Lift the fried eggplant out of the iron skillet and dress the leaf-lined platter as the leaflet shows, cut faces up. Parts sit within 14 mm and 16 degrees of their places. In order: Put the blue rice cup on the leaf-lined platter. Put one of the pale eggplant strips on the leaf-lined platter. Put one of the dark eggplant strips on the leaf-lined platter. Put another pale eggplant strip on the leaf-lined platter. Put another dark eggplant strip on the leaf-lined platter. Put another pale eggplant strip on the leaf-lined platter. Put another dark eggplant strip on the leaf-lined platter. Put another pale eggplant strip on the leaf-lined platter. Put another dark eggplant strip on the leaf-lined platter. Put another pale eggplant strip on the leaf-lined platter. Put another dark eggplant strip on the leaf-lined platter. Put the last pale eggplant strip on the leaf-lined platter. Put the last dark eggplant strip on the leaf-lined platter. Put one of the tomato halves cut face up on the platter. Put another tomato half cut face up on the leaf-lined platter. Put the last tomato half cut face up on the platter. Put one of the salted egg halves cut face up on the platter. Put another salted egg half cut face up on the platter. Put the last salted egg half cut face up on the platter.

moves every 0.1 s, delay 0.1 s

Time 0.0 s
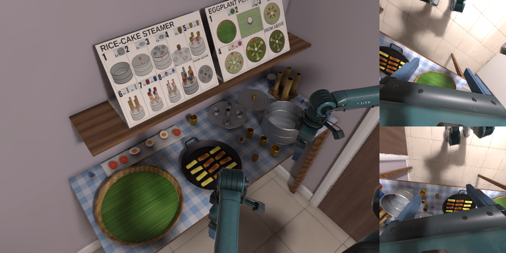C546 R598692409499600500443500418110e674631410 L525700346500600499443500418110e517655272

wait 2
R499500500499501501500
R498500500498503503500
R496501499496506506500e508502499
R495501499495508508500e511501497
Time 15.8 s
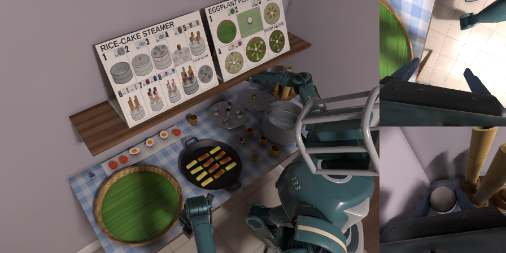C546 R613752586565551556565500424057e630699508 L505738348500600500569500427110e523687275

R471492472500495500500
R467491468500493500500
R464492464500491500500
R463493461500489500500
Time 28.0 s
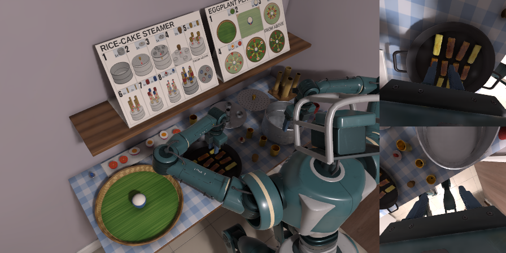C546 R613723461500600500595500531076e688673467 L529754455500600499560499420028e482691400

L506517518501499500500
L503508510
hold
L500500500
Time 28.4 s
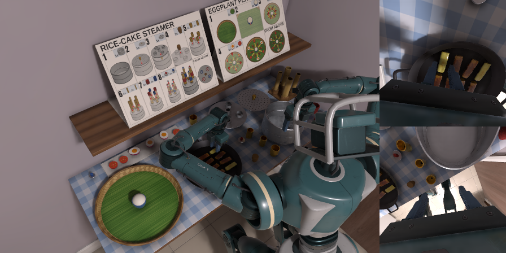C546 R613723461500600500595500531076e688673467 L531760462500600500561500421028e484693404

hold
hold
L498504498
L496508496500501500500
L497511497
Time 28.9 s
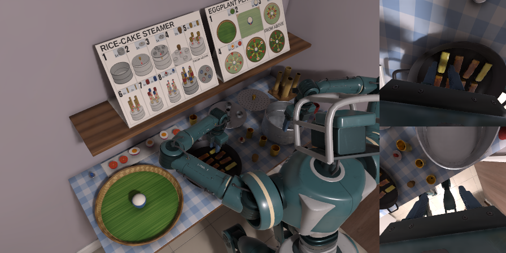C546 R613723461500600500595500531076e688673467 L530762461500600500560500420028e484694403

L499512499
L500508500
L500504500
hold
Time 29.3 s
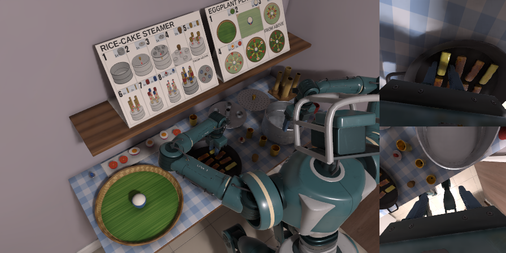C546 R613723461500600500595500531076e688673467 L530765461500600500560500420028e484696403

hold
L500500500500500500497
hold
L500499500500500500497
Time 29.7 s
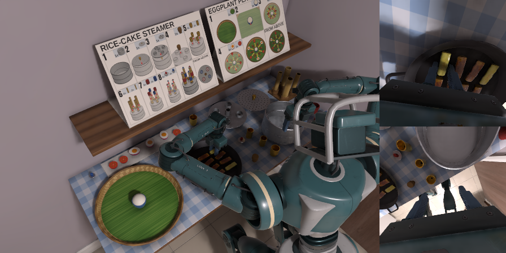C546 R613723461500600500595500531076e688673467 L530765461500600500560500420022e484696403

hold
L500500500500500500497
hold
L500500500500500500497
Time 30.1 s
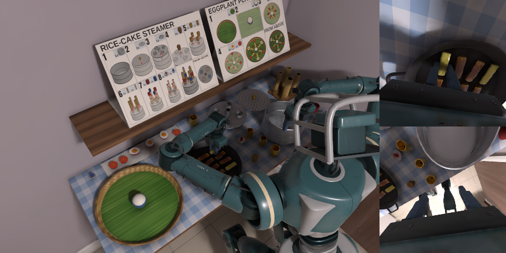C546 R613723461500600500595500531076e688673467 L530765461500600500560500420018e484696403

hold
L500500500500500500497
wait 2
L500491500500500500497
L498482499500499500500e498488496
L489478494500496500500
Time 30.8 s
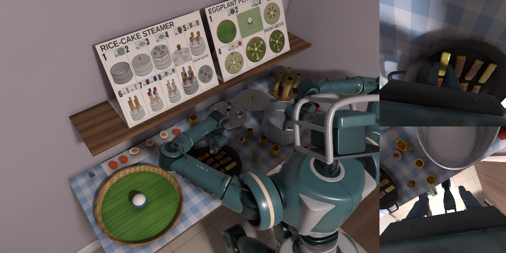C546 R613723461500600500595500531076e688673467 L530761460500600500560500420018e483693403

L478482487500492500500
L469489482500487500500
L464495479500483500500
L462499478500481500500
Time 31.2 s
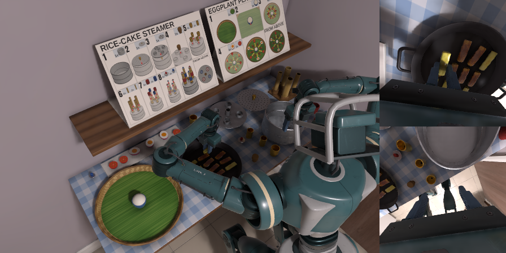C546 R613723461500600500595500531076e688673467 L517756453500600500574500432018e477692390

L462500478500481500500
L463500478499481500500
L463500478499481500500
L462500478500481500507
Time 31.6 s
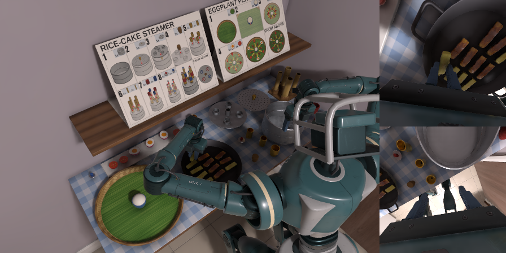C546 R613723461500600500595500531076e688673467 L499756443500600500592500460018e472693375

L462500478500482500507
L463500478500482500500
L462500478500481501500
L461500477499481501500
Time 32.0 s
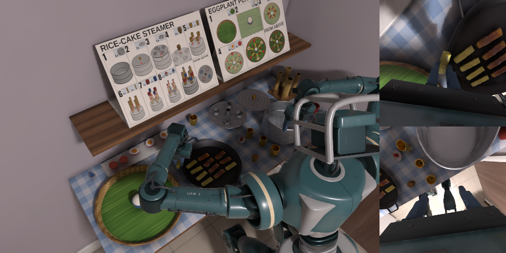C546 R613723461500600500595500531076e688673467 L483756433500600500599500487018e471695360

L462500478499481500500
L463500478500481500500
L462500477500481500500
L462500477500482500500
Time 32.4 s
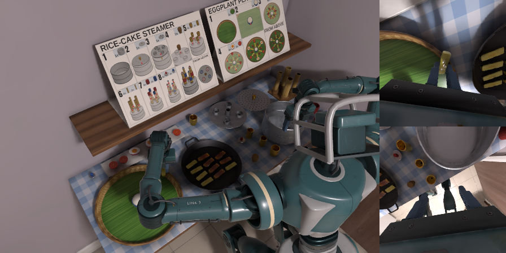C546 R613723461500600500595500531076e688673467 L466756424501600500599499515018e472697350

L463500478500482501500
L462500478500481501500
L462500478500481500500
L463502478500481500500
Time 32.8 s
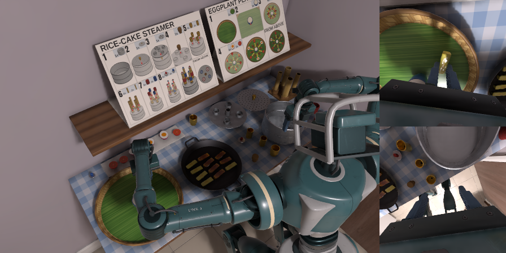C546 R613723461500600500595500531076e688673467 L452756415501600500592499539018e473698343

L464504479499482501500
L471507483499487501500
L480510488500493500500
L490508494500497500500
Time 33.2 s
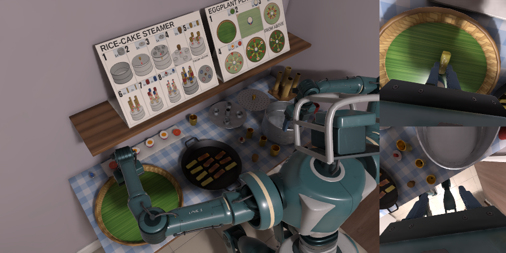C546 R613723461500600500595500531076e688673467 L439759408501600500583500556018e473698342

L496503498
hold
hold
L501505503500499500500
L502510505
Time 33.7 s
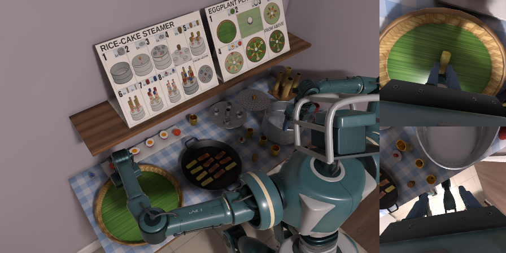C546 R613723461500600500595500531076e688673467 L438760408500600500582500557018e473698342

L502513504500499500500
L500512501
L500508500
L500503500500500500510
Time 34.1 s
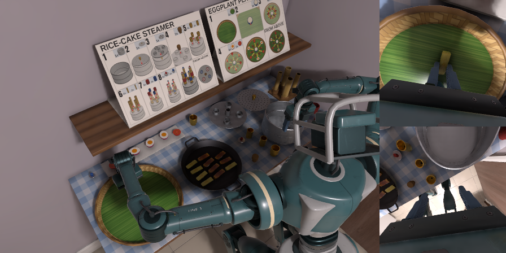C546 R613723461500600500595500531076e688673467 L439765409500600500581500558018e473699343

L500502500500500500508
hold
hold
hold
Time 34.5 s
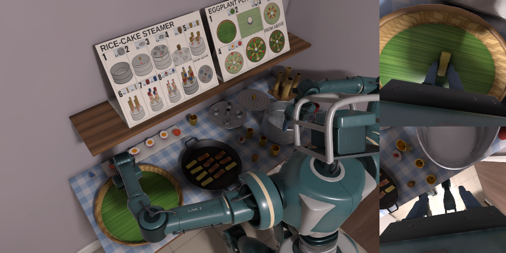C546 R613723461500600500595500531076e688673467 L439765409500600500581500558026e473699343

L500500500
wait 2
L501491500
L503483501500501500500
L513481504500505500500
L525484508500509500500
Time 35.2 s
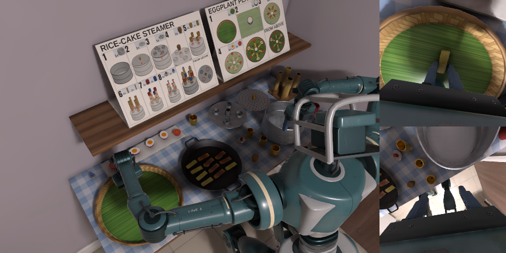C546 R613723461500600500595500531076e688673467 L440760409500600500582500557026e473698342

L534490511500514500500
L538496512500518500500
L540499512500519500500
L540500512500519499500
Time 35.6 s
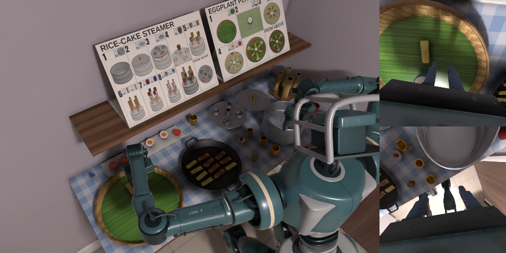C546 R613723461500600500595500531076e688673467 L455757414499600500593501538026e474698341

L540500513500519499500
L540500513500519499500
L541500513500519500500
L540500513500519500500
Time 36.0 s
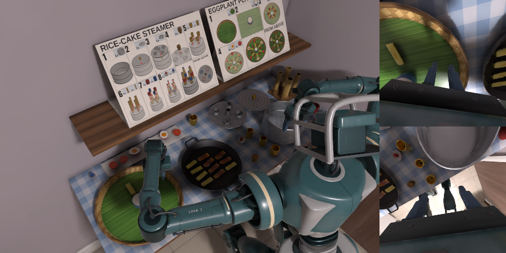C546 R613723461500600500595500531076e688673467 L474757420499600500600501506026e473698345

L540500512500519499500
L540500512500518499500e497497518
Re500498500 L541500513500519499500e497496522
L540500513500519500500e498498525
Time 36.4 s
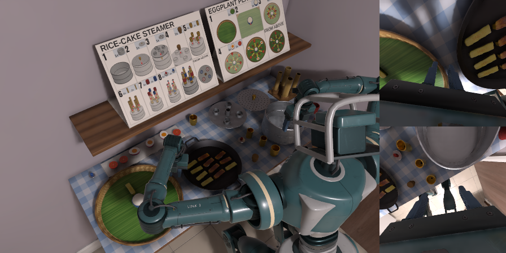C546 R613723461500600500595500531076e688672467 L490757424500600500598500481026e471697353

L539500512500519500500e499499526
L540500512500519499500e500496529
L540500512500518499500e501497532
L540500512500519500500
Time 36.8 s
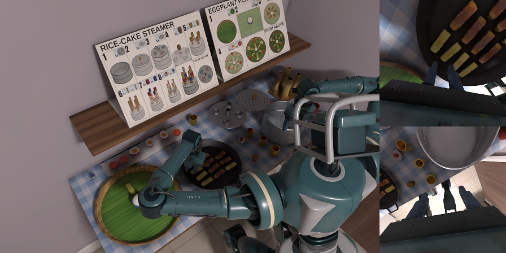C546 R613723461500600500595500531076e688672467 L509757430500600500587500451026e471696366

L540501513500519500500
L539502512500518499500
L532506510500514499500
L523508507500509500500
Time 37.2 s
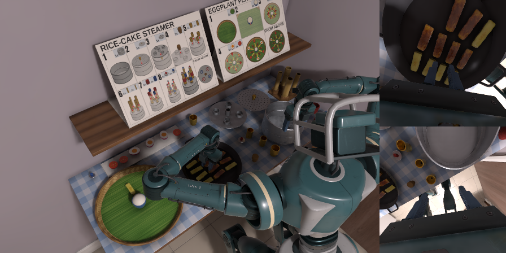C546 R613723461500600500595500531076e688672467 L525758435500600500572500430026e474697381

L512506504500504500500
hold
L500500500
hold
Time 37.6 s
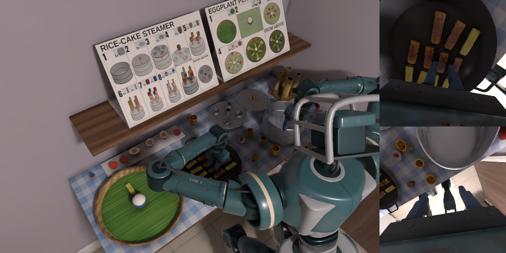C546 R613723461500600500595500531076e688673467 L528759436500600500569500428026e475697384

L500501500
L499505500
L498509499500499500500
L498512499
L500512500500500500497
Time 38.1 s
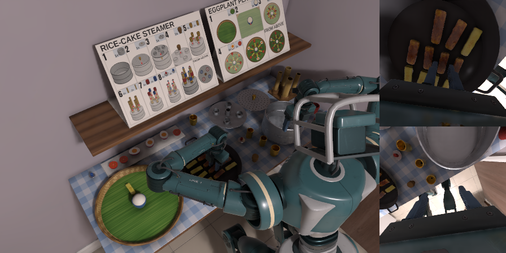C546 R613723461500600500595500531076e688673467 L528763436500600500570500429026e474699384

L500508500
L500503500500500500497
L500501500501500500497
L500500500500500500497
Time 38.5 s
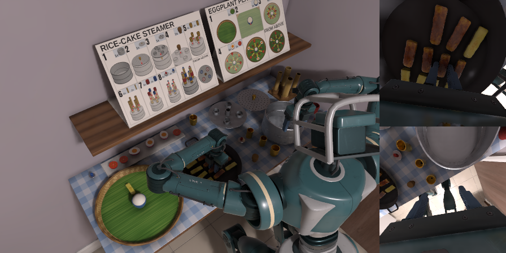C546 R613723461500600500595500531076e688673467 L528765436500600500570500428020e474700384

L500500500500500500497
hold
L500500500500500500497
hold
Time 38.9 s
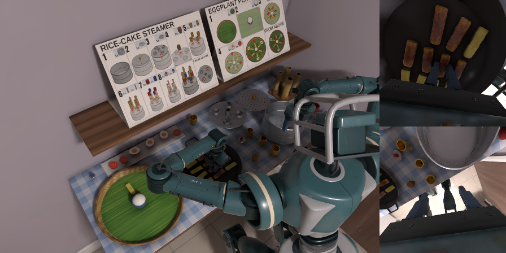C546 R613723461500600500595500531076e688673467 L528765436500600500570500428019e474700384

L500500500500500500497
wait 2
L500491500
L497482499
L487478496500503500500
L476482493500507500500
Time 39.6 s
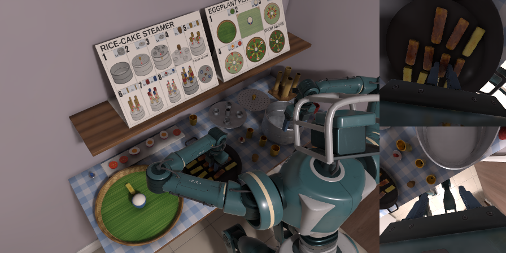C546 R613723461500600500595500531076e688673467 L525759435500600500569500427018e474698381

L462489489500512500500e493495464
L453495487500516500500e494496457
L447498485500518500500
L448500485500519500500
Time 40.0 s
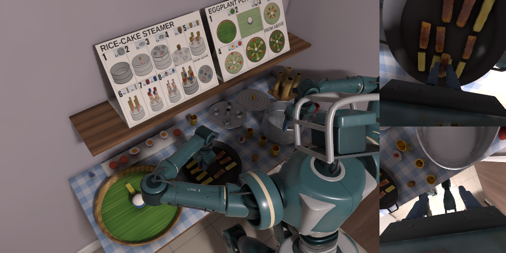C546 R613723461500600500595500531076e688672467 L509756431500600500554500416018e471696363

L447500485500519501500
L447501484500519501500
L447500485500519501500
L448500485500519501500
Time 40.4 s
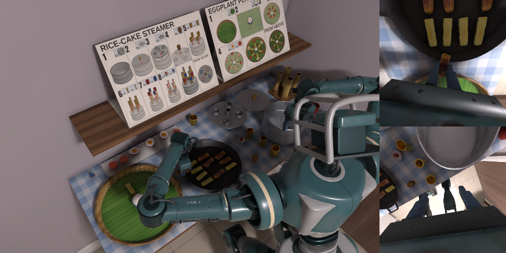C546 R613723461500600500595500531076e688672467 L486756424500600500529500404018e472698349

L448500485500519501500
L447500485500519500500
L447500484499520500500
L448500484499520501500
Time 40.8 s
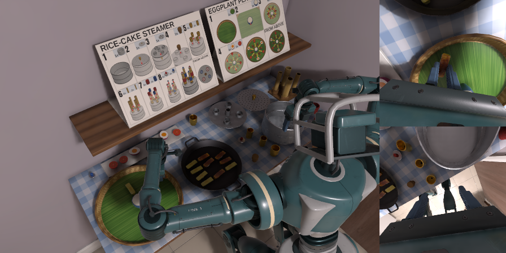C546 R613723461500600500595500531076e688672467 L464756418501600500501500400018e473698343

L449500482500519501500
L450500480500519501500
L454501477500518501500
L460502475500517501500
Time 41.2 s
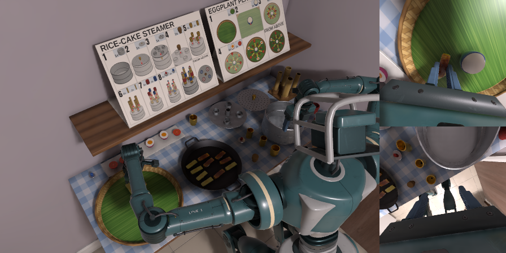C546 R613723461500600500595500531076e688672467 L442756410501600500473500404018e473698342

L472507480500512501500
L484512488500506501500
L493509495
hold
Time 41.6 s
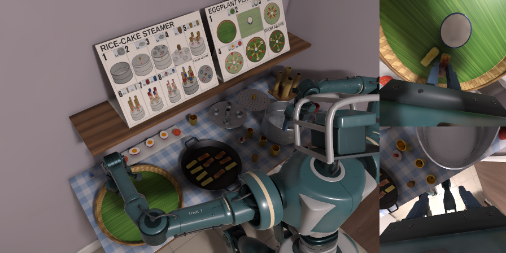C546 R613723461500600500595500531076e688672467 L431759402500600500459500409018e474698341

L500500500
hold
L500501500
L500505502
L499509503
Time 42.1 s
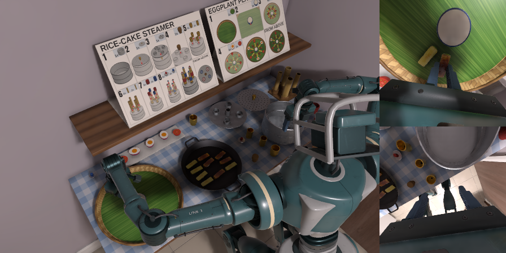C546 R613723461500600500595500531076e688672467 L431760403500600500459500409018e474699341

L499512502
L499511501
L500507500
L501503500500501500508
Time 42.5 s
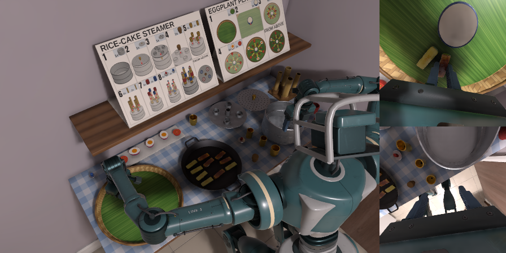C546 R613723461500600500595500531076e688672467 L431765403500600500459500409019e473699342

L501501500
hold
hold
hold
hold
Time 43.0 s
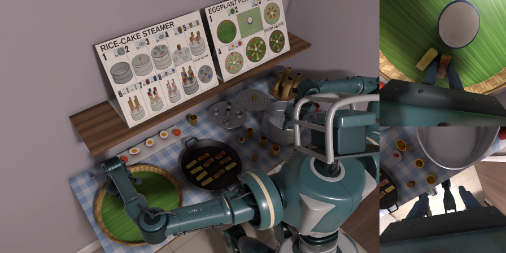C546 R613723461500600500595500531076e688672467 L431765403500600500458500409026e473699342

L500491500
L503483502500499500500
L512481507500495500500
L523485513500491500500
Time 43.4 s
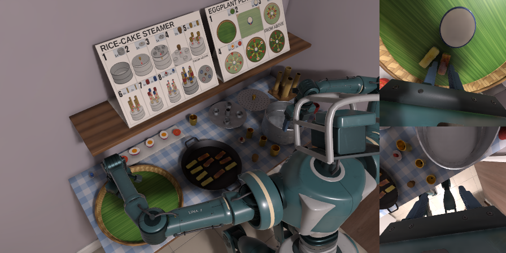C546 R613723461500600500595500531076e688672467 L434759405500600500463500407026e473698341

L533490518500486500500
L538496521500483499500
L540499522500481499500
L541500522500481499500
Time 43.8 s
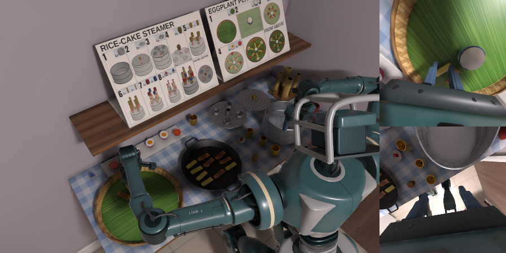C546 R613723461500600500595500531076e688672467 L451757414500600500488500401026e473698342

L541500523500481500500
L540500523501481500500
L540500522501481499500
L540500521500481499500
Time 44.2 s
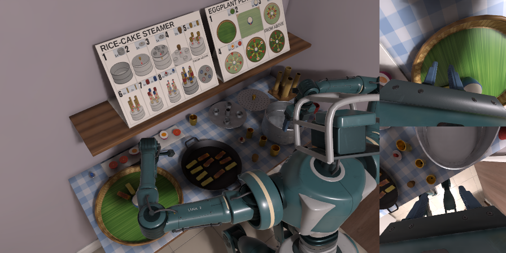C546 R613723461500600500595500531076e688672467 L466757422500600500512500401026e472699347

L541500522500481499500
L540500522500481499500e497499524
L541500522500480500500e497498526
L540500522500480500500e499500529
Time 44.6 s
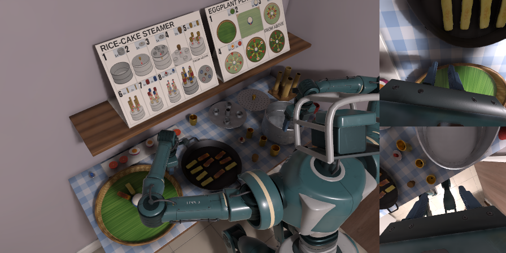C546 R613723461500600500595500531076e688672467 L486757433499600500543500410026e471699358

L540501522500481499500e500501531
L539502521500482499500
L532506517500486500500
L521508512500491500500
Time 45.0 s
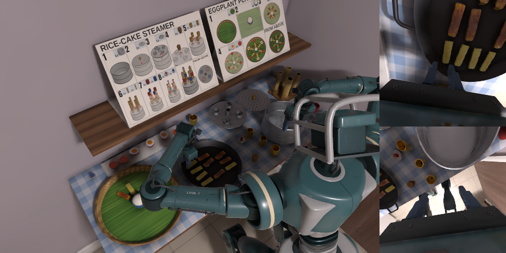C546 R613723461500600500595500531076e688672467 L501759441500600499563500422026e472700371

L511506506
hold
hold
hold
hold
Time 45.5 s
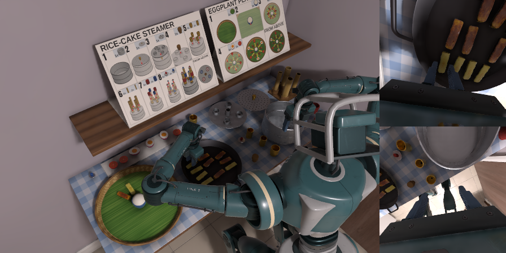C546 R613723461500600500595500531076e688672467 L502760442500600499564500424026e472700373

L500505499
L500510499500499500500
L500512499
L500511499
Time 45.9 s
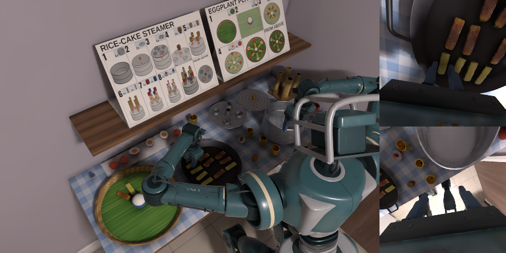C546 R613723461500600500595500531076e688672467 L503763441500600499565499424026e472701373

L500508500
L500504500
hold
hold
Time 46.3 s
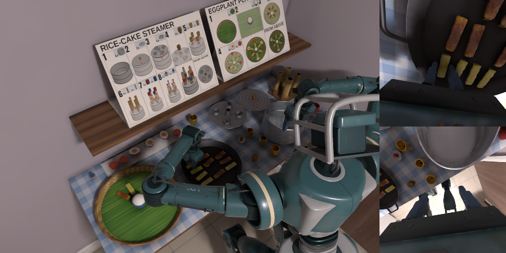C546 R613723461500600500595500531076e688672467 L503765441500600499565500424026e472702373

L500500500500500500497
hold
L500500500500500500497
hold
L500500500500500500497
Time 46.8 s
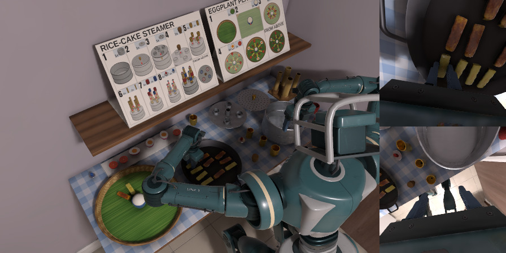C546 R613723461500600500595500531076e688672467 L503765441500600499565500424020e472702373

hold
L500500500500500500497
hold
L500500500500500500497
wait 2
L500491500
L498482499
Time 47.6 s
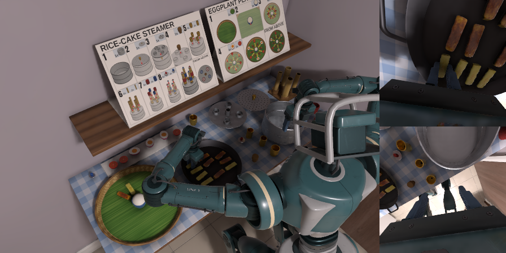C546 R613723461500600500595500531076e688672467 L503764441500600499565499424018e472702373

L489479495501502500500
L479482490501504500500
L466488483500507500500
L457494479500509500500
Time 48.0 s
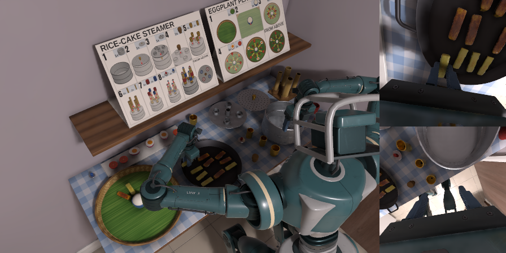C546 R613723461500600500595500531076e688672467 L491756436500600500559500419018e471700365

L453499476500510500500
L451500476499511500500
L451500476499511500500
L452500476500511501500
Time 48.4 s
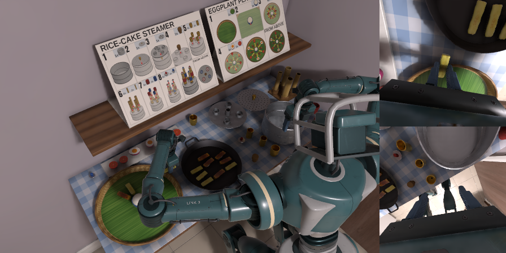C546 R613723461500600500595500531076e688672467 L473756427501600500547499412018e472699352

L452500476500511501500
L451500475500511501500
L453500475500511501500
L453500473500511501500
